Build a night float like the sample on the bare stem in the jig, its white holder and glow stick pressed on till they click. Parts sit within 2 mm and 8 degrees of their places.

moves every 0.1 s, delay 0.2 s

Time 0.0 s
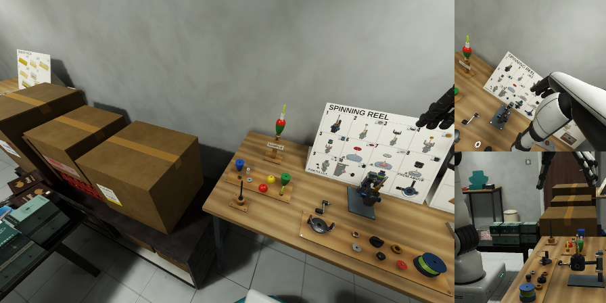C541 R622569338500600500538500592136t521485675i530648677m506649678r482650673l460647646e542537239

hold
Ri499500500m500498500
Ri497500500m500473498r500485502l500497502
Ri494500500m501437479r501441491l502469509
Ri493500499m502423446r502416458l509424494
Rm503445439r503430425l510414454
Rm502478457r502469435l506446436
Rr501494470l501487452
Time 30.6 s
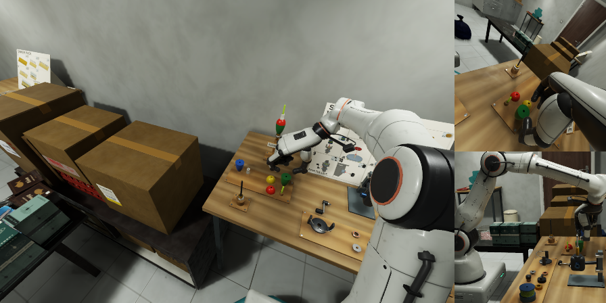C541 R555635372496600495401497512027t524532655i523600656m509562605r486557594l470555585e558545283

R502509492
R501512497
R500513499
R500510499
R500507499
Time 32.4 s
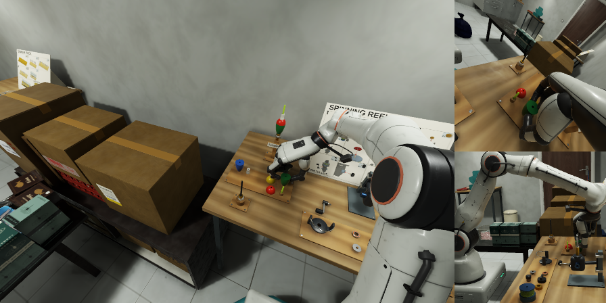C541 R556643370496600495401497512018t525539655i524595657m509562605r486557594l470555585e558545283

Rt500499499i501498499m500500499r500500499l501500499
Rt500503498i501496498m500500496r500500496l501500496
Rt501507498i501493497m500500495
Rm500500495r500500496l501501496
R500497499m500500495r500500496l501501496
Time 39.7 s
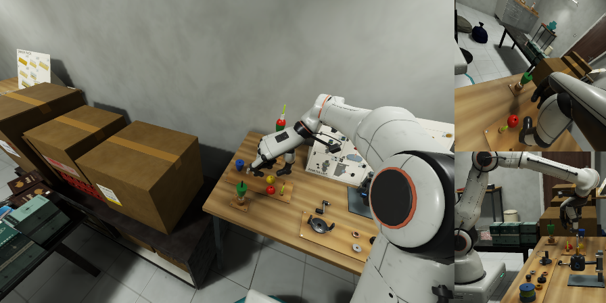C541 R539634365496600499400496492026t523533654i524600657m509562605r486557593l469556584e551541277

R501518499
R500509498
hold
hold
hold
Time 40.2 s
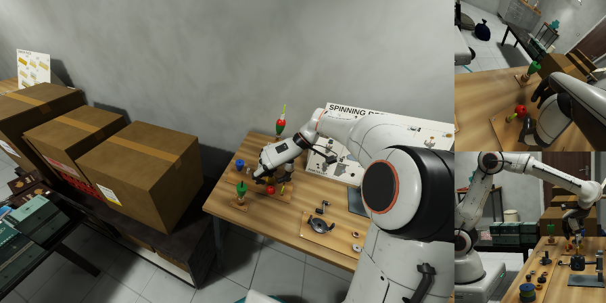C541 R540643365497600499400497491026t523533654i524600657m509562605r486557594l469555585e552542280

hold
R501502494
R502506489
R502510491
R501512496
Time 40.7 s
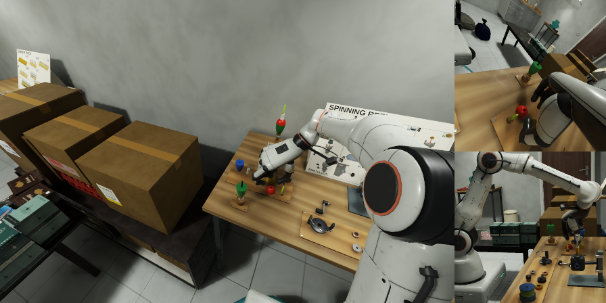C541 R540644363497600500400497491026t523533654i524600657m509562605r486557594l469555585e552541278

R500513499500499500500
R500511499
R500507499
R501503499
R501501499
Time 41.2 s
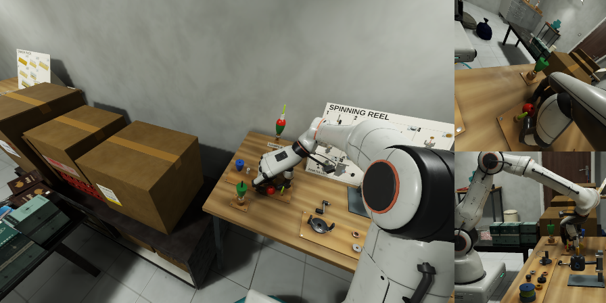C541 R540650362497600500401497490026t523533654i524600657m509562605r486557594l469555585e553542280

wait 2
Rt501506500i500495500
hold
Ri501495500
Rt500503500i500495500
Ri501495500
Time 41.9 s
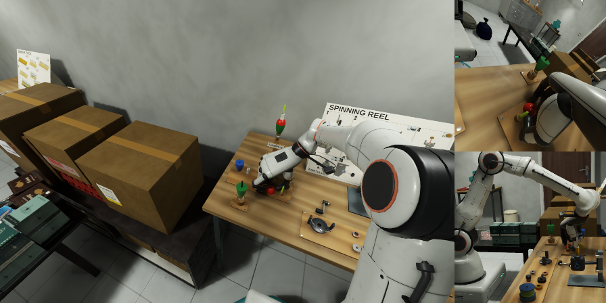C541 R541651363497600500401497490019t524538654i524596657m509562605r486557594l469555585e553542280

Ri500495500
Rt500498499i500499499
Rt500501499i500497498m500500497r500500497l501501497
R500498499m500500495r500500496l501501496
R500494499t501504499i501496499r500500496
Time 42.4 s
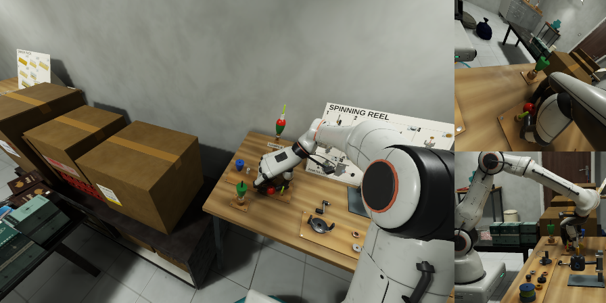C541 R541651363497600500401497490017t524539654i524592656m509562605r486557594l469555584e553542280

R500489499t501504499m500500495r500500496l501501496
R500484499m500500496r500500496
R500477499t500504499m500500496r500501496l500501497
R499469498500501500500m500500496r500501496l500501497
R494463496500502500500m500500496r500501496l500501497
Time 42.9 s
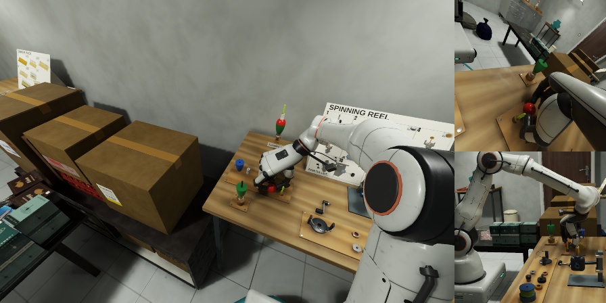C541 R540646362497600500401497490016t524539654i525591656m509562597r486557587l470557578e552541278

R485461492500503500500
R476464489499504500500m500501498r499502498l500501498
R469469485499506500500
R464474484500507500500
R462477483500507501500
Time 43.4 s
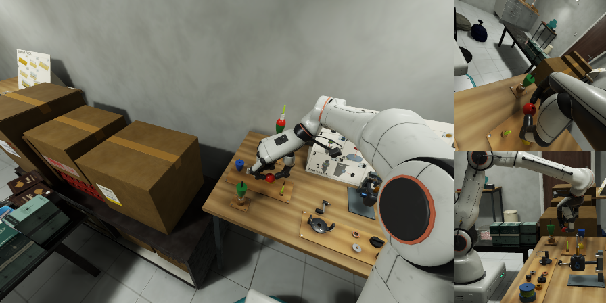C541 R532627359498600500400498496016t524539654i525591656m509563592r486559582l469559574e547536266

R464481483500507501500
R469485485500506501500
R475491488500505501500
R483499492500503501500
R491503495500502501500
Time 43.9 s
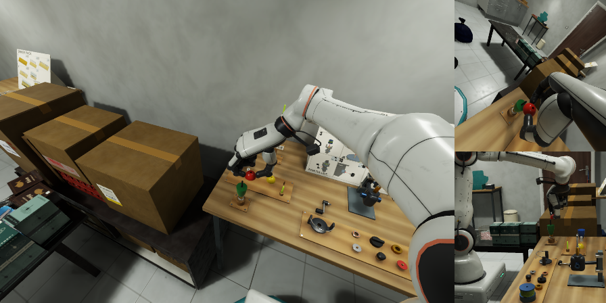C541 R515621354498600500400498506017t524539654i525591656m509563592r486560582l469559574e547538254

hold
R500500498
R501499499501500501500
hold
hold
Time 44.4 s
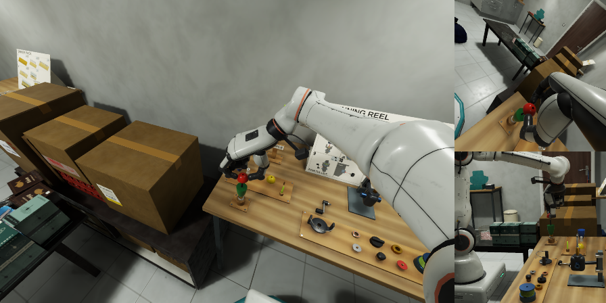C541 R511622352498600500400498509017t524539654i525591656m509563592r486560582l469559574e547538253

R500501499t501505499
R500503500
R500505500
R501505500
R501505499
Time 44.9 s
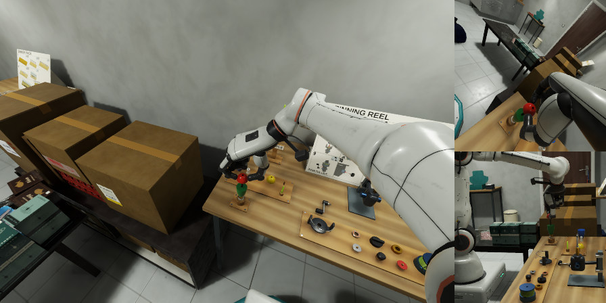C541 R511623352497600500400497509016t524540655i525591656m509563592r486560582l469559574e547538253

R501505499
R501505499
R501505499
R500505499
R500505499
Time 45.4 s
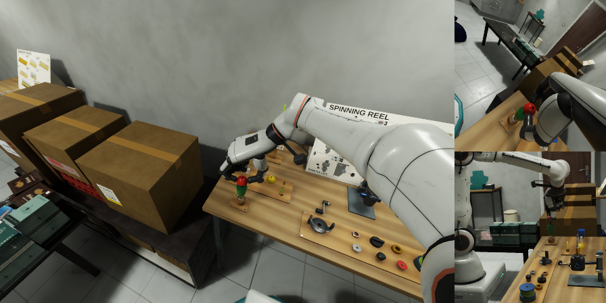C541 R511626352497600500400497509016t524540655i525591656m509563592r486560582l469559574e547538254

R501504499
R501504499
R501505500
R501505500
R501505499
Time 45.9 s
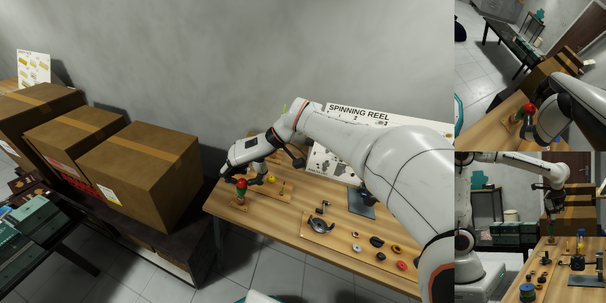C541 R511629352497600500400497509016t524540655i525591656m509563592r486560582l469559574e547538255

R500505499
R500504499
R500503499
R501501499
R501500499
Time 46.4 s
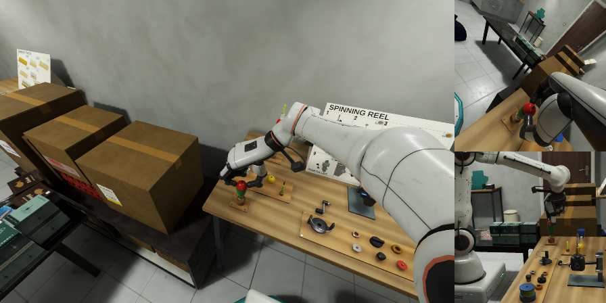C541 R511632352498600500400498509016t524540655i525591656m509563592r486560582l469559574e547538255

hold
hold
Rt501502499i500498500
R500498500t500501500i500499500
Rt500499500i500501500
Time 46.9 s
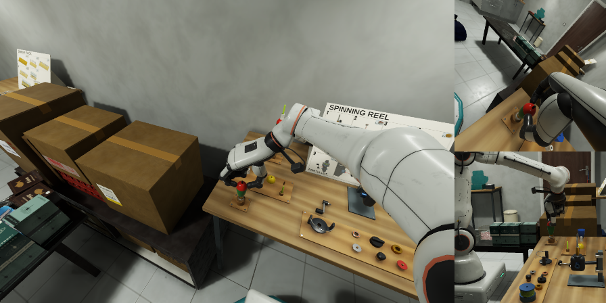C541 R511633352498600501400497509016t525540655i525591656m509563592r486560582l469559574e547538255

R501497499t499498500i500501499
R501493499t499497500i500502500
R501489499i500503500
R502486502500503500500i500504500m500499506r500499503l501498503
R503485505500506500500i499503500m500499508r500500505l500499504
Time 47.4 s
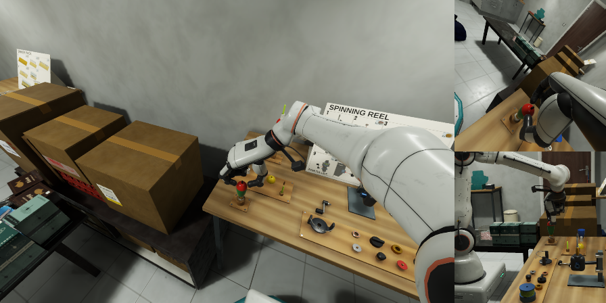C541 R510625351497600501401497511020t524537655i525594657m509563592r486560582l469559574e543533252

R505491510499510500500m500499510r500499505l501497507
R506499513500514500500m500500507
R507505516500517500500m500500505r500500503l501499505
R507507517501519500500r500500503
R507509517501519500500r500500503l500500503
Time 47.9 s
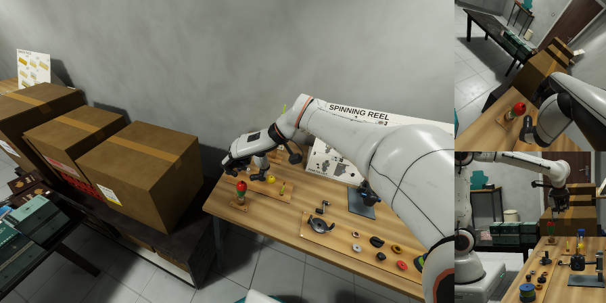C541 R512622357498600500405498532022t524536655i524597656m509562604r486559588l470556582e543533250

R507509517502518500500m500500501r500500503
R507509517502518500500r500499502
R507508517502519500500r500499502
R507508517502519500500
R507508517502519500500r500499501
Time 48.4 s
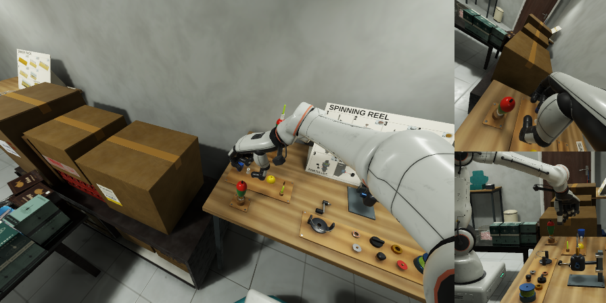C541 R516627367498600501423498563022t524536655i524597656m509562605r486558593l469556585e543533250

R507509517501519500500
R507509517501518500500
R507509517502518500500
R507509517502519499500
R507510517502519499500
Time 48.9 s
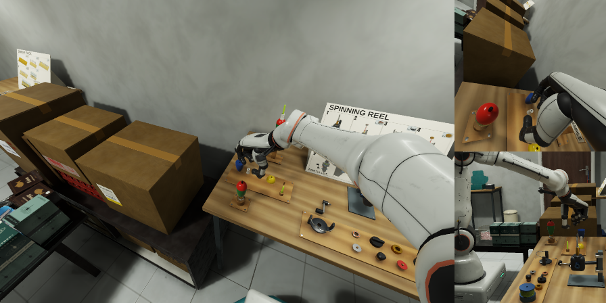C541 R520632377498600501449498586022t524536655i524597656m509562605r486557594l469556585e543533252

R507511517501518499500
R506511514501516499500
R505511512502514499500
R504511509502510499500
R502511506501507499500
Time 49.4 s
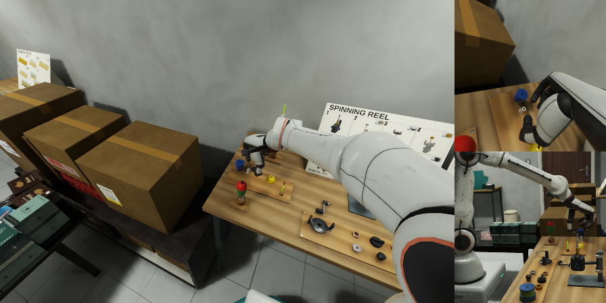C541 R524638385499600502479497598022t524536655i524597656m509562605r486557594l469556585e542534257

R501507502
hold
hold
hold
R495501498t500503500i500497500
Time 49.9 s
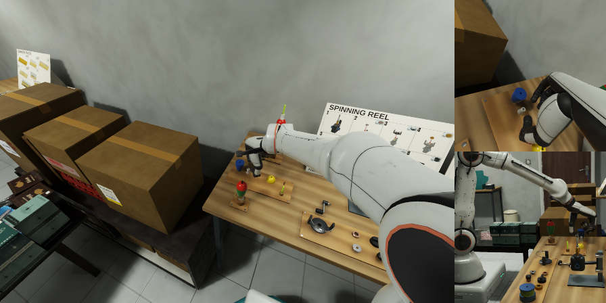C541 R524642387500600503485497599022t524536655i524597656m509562605r486557594l469556585e541534259

R491503498t501505500i501495500
R493506498i501495500
R498509499t500503500i500495500
R501511499i500496500
R501510499t500502500
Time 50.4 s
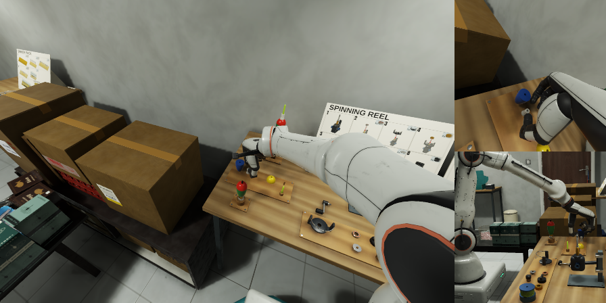C541 R521645387500600503485497599015t525541655i525592657m509562605r486557594l469556585e541535260

R501507499t500502500
R501505499t500500499i500498499
R501503499t500504498i501494498m500500497r500500498l501500498
R500502499t500500499i500499500m499500500r500500501l501500500
Rt500504499i500496499m500500499r500500499l501500499
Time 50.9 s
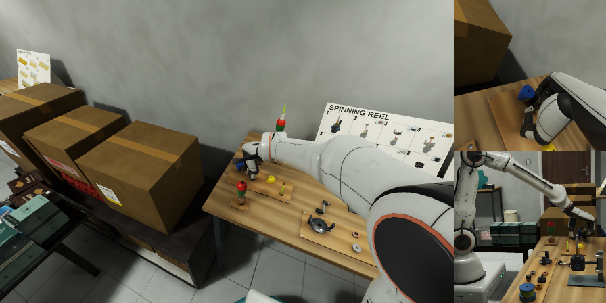C541 R522649387500600503485497599010t524543654i525588656m509562605r486557593l470556584e541535262

Rt500500501i500502501m500500502r500500501l500500501
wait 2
Rt500502500i500497500
R501499499t500505500i500495500
Ri500495500
Rt500504500i501495500
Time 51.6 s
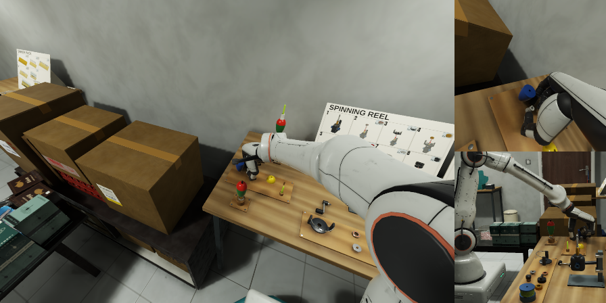C541 R521649387500600503485497599007t524546654i525587657m509561605r486557594l470556584e541535262

Ri501495500
Rt500502500i501495500
Rt500500499i500498499
Rt500503498i500496497m500500497r500501497l501500497
Rt501507496i501493495m500499495r500500496
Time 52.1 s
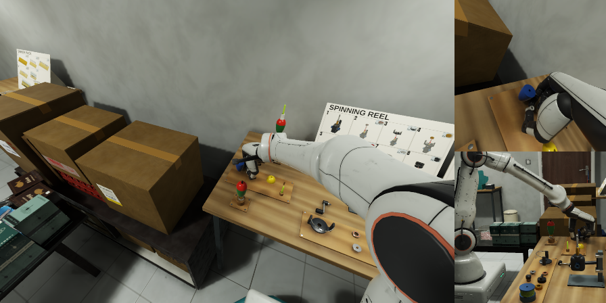C541 R521649387500600503485497599000t524550655i526581658m509561605r486557594l470556584e541535262

Rr500500496l501501496
R501498499t501509497i501492497m500500495r500500496l501501496
R501495499m500500495r500500496
R500491499r500501496l500501497
R500486499m500500496r500501496l500501497
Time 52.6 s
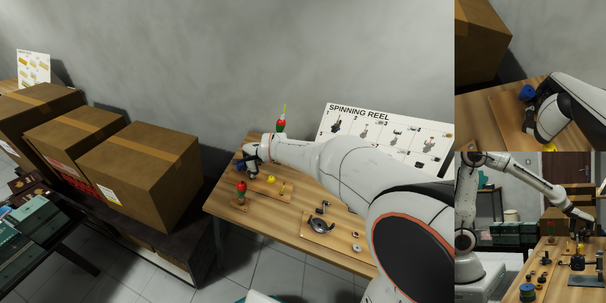C541 R522649387500600503485497599000t524551654i526580656m509561599r486557588l470557579e541535262

R501481498m500500496r500501496l500501497
R500473496500498501500
R499469492500495501500m500501497r499501497l500501497
R496471486500490500500
R494478480500485500500m500502498r499502498l500501498
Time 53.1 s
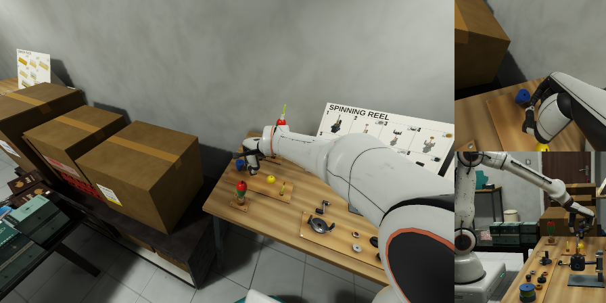C541 R521639386499600504483496598000t524551654i526580657m509561593r486558583l470558575e541534256

R494482476500483500500
R494484476499483501500m500502498r500502499
R494484476499483501500
R494485476499482501500
R494484476499482501500
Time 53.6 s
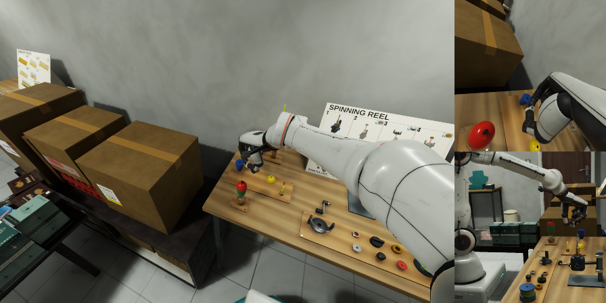C541 R518633377499600504454496589000t524551654i526580657m509564589r486560580l469559573e547537248

R494485477499483501500
R494485477499483500500
R494485476498483500500
R494484476498483501500
R494485477498483501500
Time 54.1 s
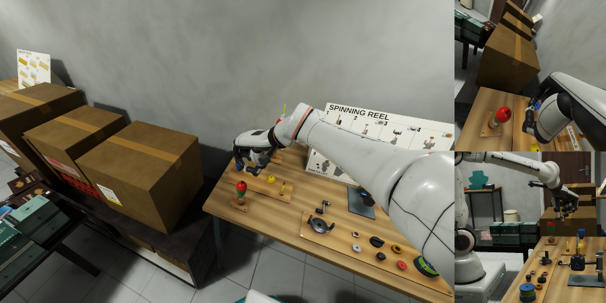C541 R515624365498600504428495569000t524551654i526580657m509564589r486561580l469559573e547537241

R495489480498485500500
R496493483498487500500
R497500487498491500500
R499506492499494500500
R500506496
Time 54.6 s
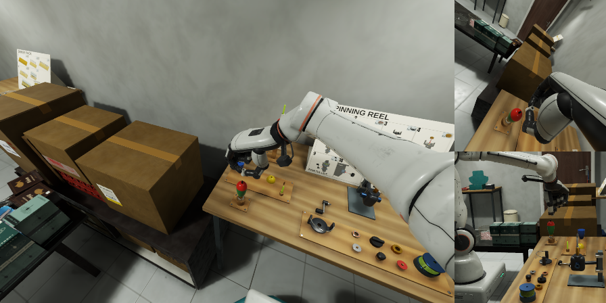C541 R512618354497600503412496547000t524551654i526580657m509564589r486561580l469559573e547537239

hold
hold
hold
R500501499
R500503499499500501500
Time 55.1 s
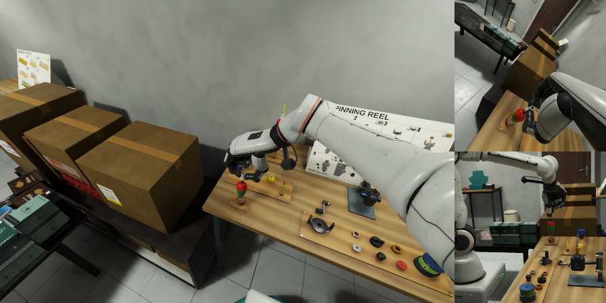C541 R511620353497600502410496544000t524551654i526580657m509564589r486561580l469559573e547537240

R500505499
R500505500
R500504499
R501503499
R501503499
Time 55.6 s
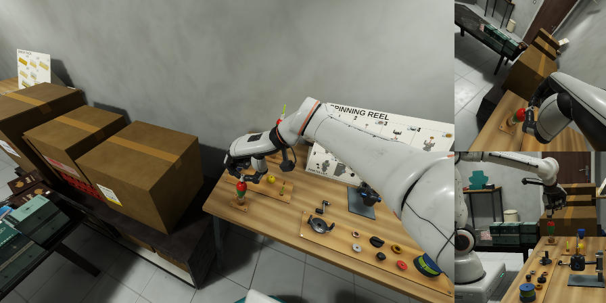C541 R511623353496600501410496544000t524551654i526580657m509564589r486561580l469559573e547537241

R501504500
R500504499
R501504499
R501505499t503508496r500501499
R501506500
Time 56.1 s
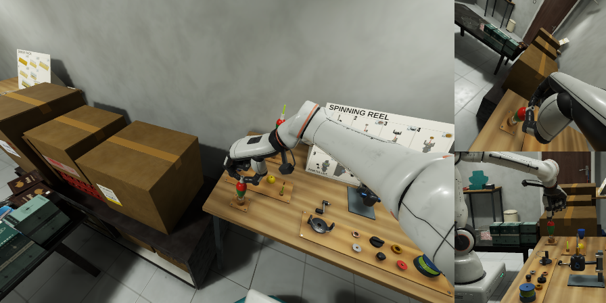C541 R511625353496600501410496544000t524551654i526580657m509564589r486561580l469559573e547537241

R500507499
R500508499
R501508499
hold
hold
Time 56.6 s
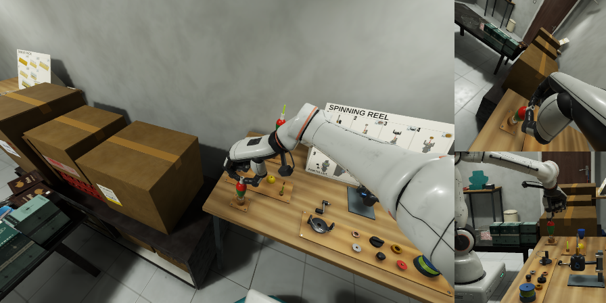C541 R511626353496600501410496544000t525550653i526580656m509564589r486561580l469559572e547537242

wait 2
R500501499t501504499i501496498
R500499499t500500499i500499500
R500498499t500499500i500501500
R501497499t500498500i500502500
R501494499t500498500i499503500
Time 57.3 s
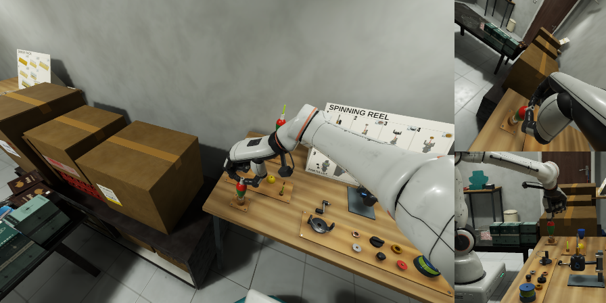C541 R511626353496600501410496544001t525549653i526580656m509564589r486561580l469559572e547537242

R501490499t500497500i499503500
R502484500t500495500i499507500m500498506r500497504l501498504
R506482501500499500500t500497501m500497510r500496505l500498504
R517488504500495500500t500499501m500497511r500497509l501497508
R529498507499492500500m500500509r500499505
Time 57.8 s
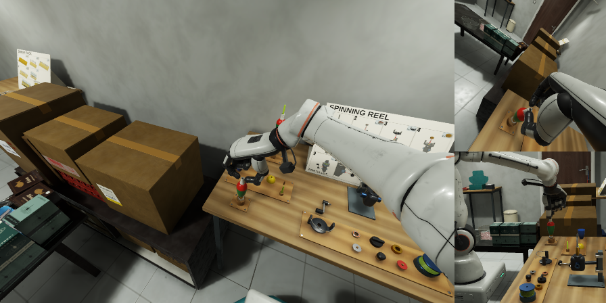C541 R511621353496600501410496544008t525545653i525586656m509563592r486559582l469558574e547537240

R536510509498491500500m500500503r500500504l500500504
R538517510498490500500t499500500m500500503r500500503l500500502
R539520511498490500500m499500503l500500503
R540521511498490500500r500500503
R540522510497490500500m500501502r500500503l501500502
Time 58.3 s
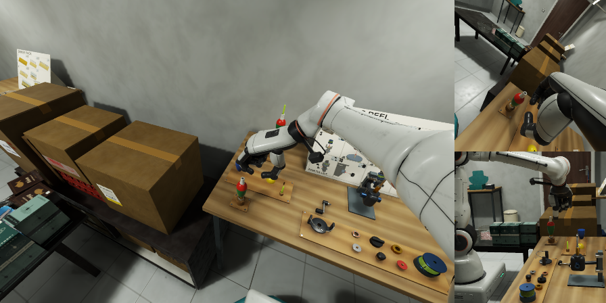C541 R528624357495600500405496530009t525545654i525589656m509561603r486557590l469556582e549538255

R538521510498490499500m500501501
R533520509498491499500
R526519507498493499500
R518517504499496499500
R510513502500498499500
